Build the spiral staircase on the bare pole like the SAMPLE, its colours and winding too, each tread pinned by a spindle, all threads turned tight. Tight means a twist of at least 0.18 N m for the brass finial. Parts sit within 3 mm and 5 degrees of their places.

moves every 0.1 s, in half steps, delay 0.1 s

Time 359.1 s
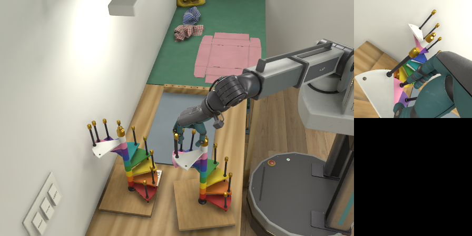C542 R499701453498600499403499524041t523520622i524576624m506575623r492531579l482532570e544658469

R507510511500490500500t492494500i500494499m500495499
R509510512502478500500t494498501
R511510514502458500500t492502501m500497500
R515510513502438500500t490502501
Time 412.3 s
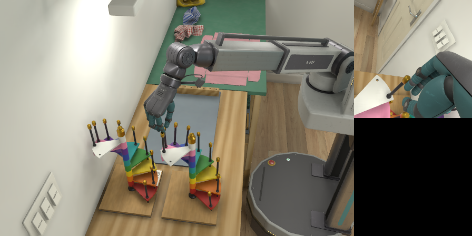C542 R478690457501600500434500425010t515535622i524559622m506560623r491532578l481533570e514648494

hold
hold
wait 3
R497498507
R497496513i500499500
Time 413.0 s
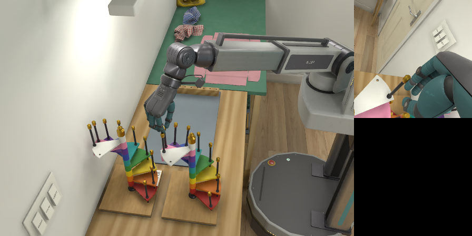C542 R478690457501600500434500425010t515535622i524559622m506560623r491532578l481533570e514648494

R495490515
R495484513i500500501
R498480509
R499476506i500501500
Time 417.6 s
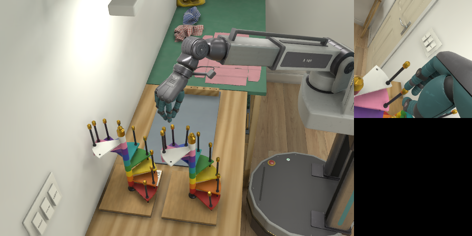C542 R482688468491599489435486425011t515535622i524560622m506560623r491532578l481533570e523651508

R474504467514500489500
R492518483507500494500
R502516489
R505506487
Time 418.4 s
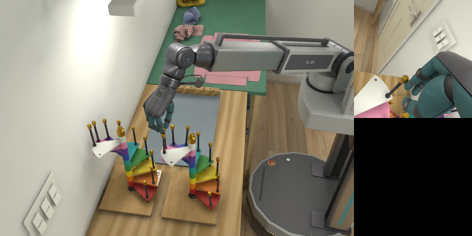C542 R478690456501600500435500424011t515535622i524560622m506560623r491532578l481533570e513648493

R498498502
hold
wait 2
R498498509
R497498513
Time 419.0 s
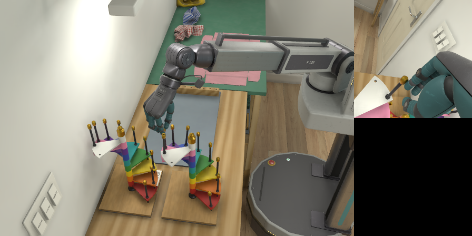C542 R478690456501600500435500424011t515535622i524560622m506560623r491532578l481533570e513648493

R495492513
R497484513
R498478511
R497476507
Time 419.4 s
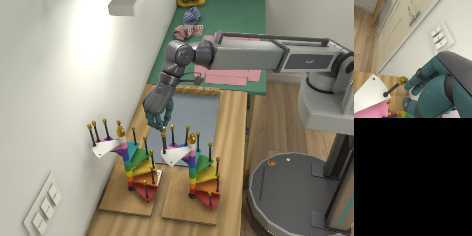C542 R477688458501600500435500424011t515535622i524560622m506560623r491532578l481533570e513646495

R498484502
R498492502
hold
hold
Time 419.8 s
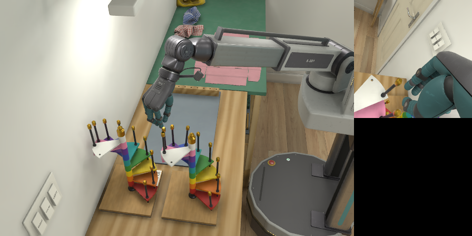C542 R477685458501600500435500424011t515535622i524560622m506560623r491532578l481533570e513643495

R511498512
R526500525
R544516541
R557536553
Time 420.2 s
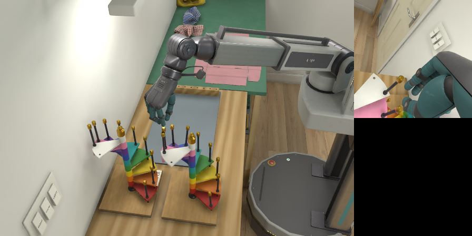C542 R480685461501600500435500424011t515535622i524560622m506560623r491532578l481533570e515643497

R564550557
R564556557
R564558557
R562558556
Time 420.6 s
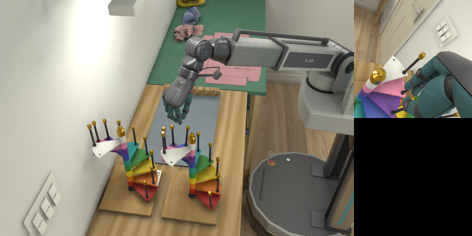C542 R494695472500600499435500424011t515535622i524560622m506560623r491532578l481533570e530653508

R552560548
R537560537
R515548521
R495534507
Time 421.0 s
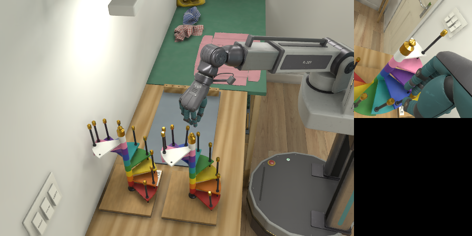C542 R505708482500600499435500424011t515535622i524560622m506560623r491532578l481533570e542665517

R484516500
R481504498
R481498498
R483500498
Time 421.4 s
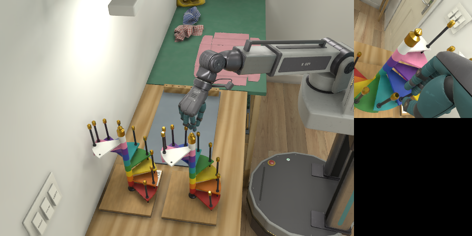C542 R503712482501600500435500424011t515535622i524560622m506560623r491532578l481533570e540669517

R488500501
hold
R498498502
hold
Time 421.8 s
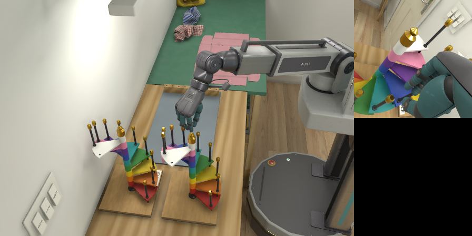C542 R501712481501600500435500424011t515535622i524560622m506560623r491532578l481533570e537669517

hold
hold
R503498503
R507496505
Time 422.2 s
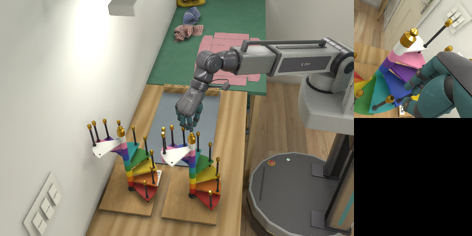C542 R501712481501600500435500424011t515535622i524560622m506560623r491532578l481533570e538669517

R512492506
R510486506
R505480505
R503476503
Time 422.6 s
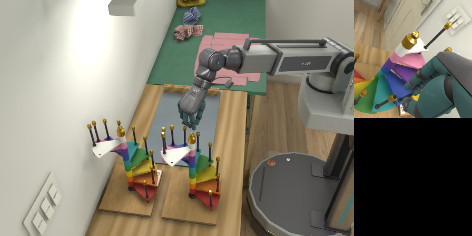C542 R503710482501600500435500424011t515535622i524560622m506560623r491532578l481533570e540667517

R501482504
hold
hold
hold
R508496490503502505500
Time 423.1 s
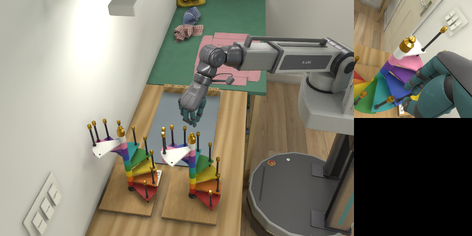C542 R504707482501600500435500424011t515535622i524560622m506560623r491532578l481533570e540664517

R523494476508504508500
R541504456510504510500
R556518438509504510500
R560532429509506510500
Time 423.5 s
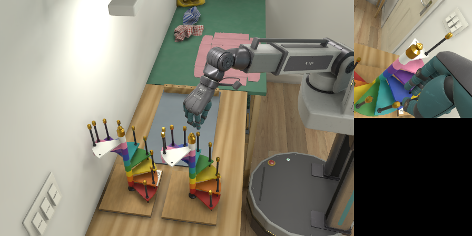C542 R509707477496600505433500426011t515535622i524560622m506560623r491532578l481533570e547664511

R555538428508508508500
R544544424505508505500
R529552422503508503500
R507558424500508502500
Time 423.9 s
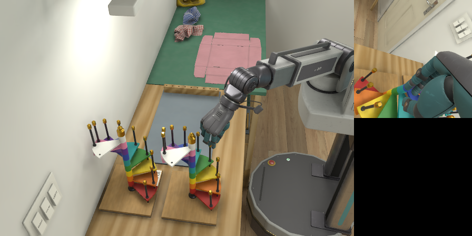C542 R520715460490599511429500430011t515535622i524560622m506560623r491532578l481533570e561671494

R487562427498506498500
R468564433495506495500
R458566440492506494500
R453570447488506492500
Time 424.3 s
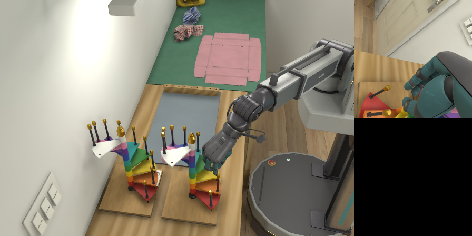C542 R519729444491599511425501434011t515535622i524560622m506560623r491532578l481533570e559682478

R453570455486504491500
R463564474485504489500
R479556490488504491500
R495538505
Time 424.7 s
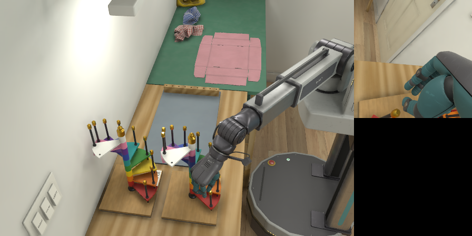C542 R510744433498600503423501436011t515535622i524560622m506560623r491532578l481533570e548695471

R505520513
R510508516
R512502516
R512498516
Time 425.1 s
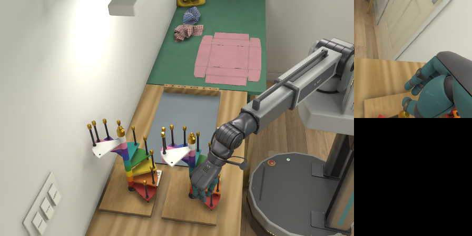C542 R511750434500600500422501437011t515535622i524560622m506560623r491532578l481533570e548700473

R509498514
R504498509t500500501
hold
hold
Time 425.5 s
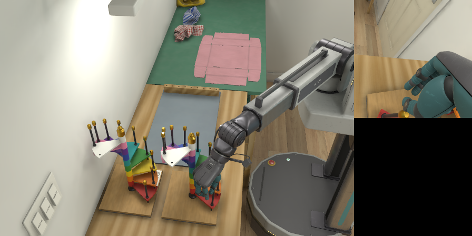C542 R513750437500600500422500437011t515535622i524560622m506560623r491532578l481533570e550700476

hold
R496498499
R493496495
R490492494
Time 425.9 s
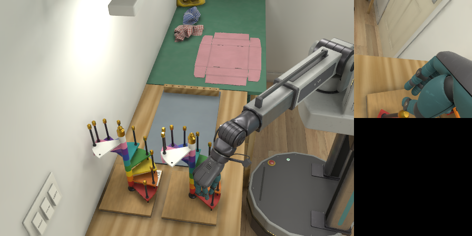C542 R513750437500600500422500437010t515535622i524560622m506560623r491532578l481533570e550700476

R491484496
R493478497
R496476499
R498484500
